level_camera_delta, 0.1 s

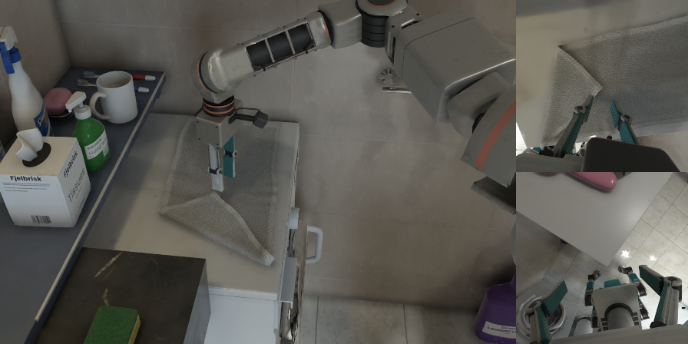R 864 697 714, 0 100 0, 61 0 -79, 144. L -83 783 926, 0 100 0, 45 0 89, 40. Camera 1596, -1 64 77, 100 1 0

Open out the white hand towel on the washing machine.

R500500500500500500501 L491500499500490500501
